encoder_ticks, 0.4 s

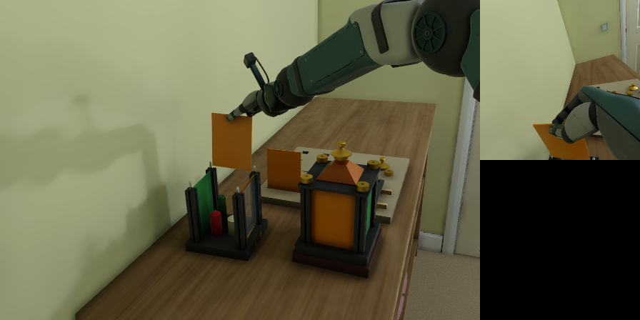R joints 67 59 57 2 76, 421 -775 1063, 79 -37 -50, -48 -87 -11, 0, tips 15 37 124, 17 50 125, 6 45 62. Torso joints 662. Base. Camera 421 182 1353, -1 -92 -38, -100 3 -6
2816,2716,2701,2067,2916,0,15,37,124,17,50,125,6,45,62,662,0,0,2048

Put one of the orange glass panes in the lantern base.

2816,2724,2706,2053,2916,0,18,49,120,18,44,123,6,45,62,662,0,0,2048
